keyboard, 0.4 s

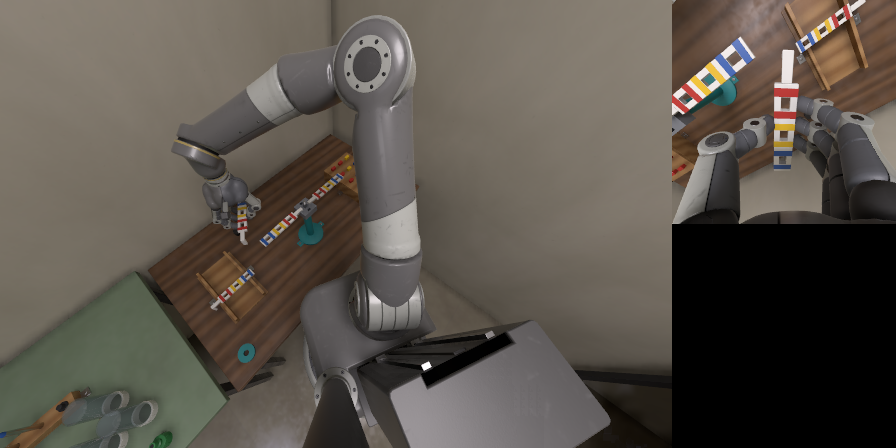R -306 613 390, -3 100 0, -98 -3 -21, 22, tips 0 -23 175, 30 22 178, 0 23 178, -30 23 178. Base. Camera 868, 0 86 50, 100 0 0

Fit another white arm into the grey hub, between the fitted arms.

> d66 r36 w77 q21 x15
